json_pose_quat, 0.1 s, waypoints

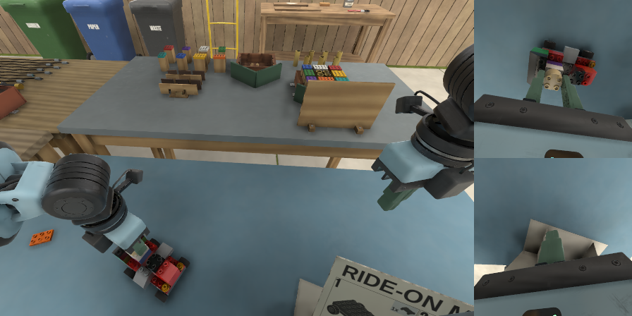R 355 -282 1001, 0 0 -100, 8 -100 0, 0. L 399 188 854, 0 0 -100, -58 -82 0, 30. Base. Head -7 46. Camera 199 -10 1298, 69 -8 -72, -12 -99 0
{"right": {"position": [0.355, -0.282, 1.001], "rotation": [0.001, 0.999, 0.041, 0.001], "gripper": 0.000}, "left": {"position": [0.399, 0.188, 0.854], "rotation": [0.001, 0.953, -0.302, 0.002], "gripper": 0.030}, "base": [0.000, 0.000, 0.000], "head": [-0.120, 0.799]}

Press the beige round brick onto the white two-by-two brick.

{"right": {"gripper": 0.001}, "left": {"position": [0.399, 0.188, 0.852], "rotation": [0.003, 0.952, -0.307, 0.001], "gripper": 0.000}, "base": [0.000, 0.000, 0.001], "head": [-0.118, 0.798]}
